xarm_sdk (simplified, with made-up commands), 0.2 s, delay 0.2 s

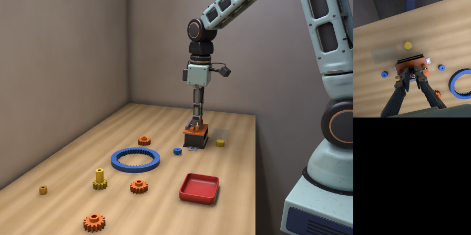R 457 -72 75, 0 0 -100, -37 93 0, 16. Base. Camera -37 765 397, 54 -78 -31, -82 -58 3
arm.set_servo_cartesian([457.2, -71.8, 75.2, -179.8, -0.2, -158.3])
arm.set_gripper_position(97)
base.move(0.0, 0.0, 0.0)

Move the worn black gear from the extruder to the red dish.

arm.set_servo_cartesian([455.7, -70.3, 126.8, -179.8, -0.1, -158.3])
arm.set_gripper_position(2)
